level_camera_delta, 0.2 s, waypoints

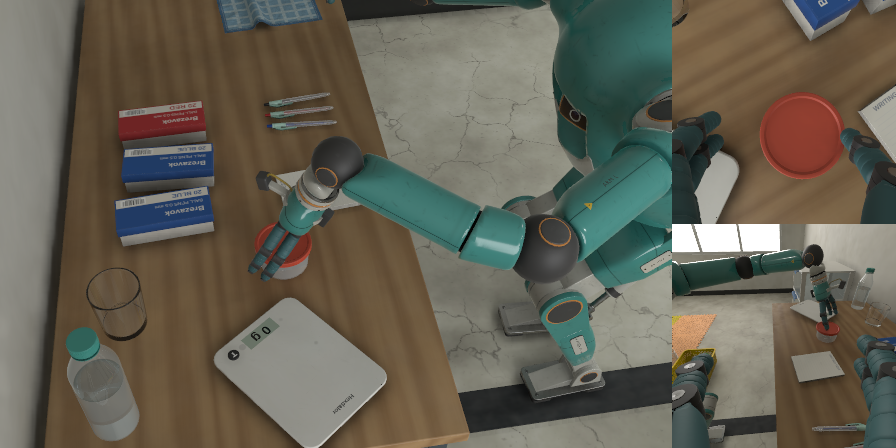R 67 761 1228, 7 32 -94, -99 -5 -9, 126, tips 0 -75 146, 12 74 147, -12 74 147. L -89 955 815, -40 90 17, 38 -1 93, 109, tips 0 62 147, 12 -65 147, -12 -65 147. Camera 1785, 0 75 66, 100 0 0

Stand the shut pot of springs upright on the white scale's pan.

R500500500 L501515518499507500504t500504499i500500500m500500500
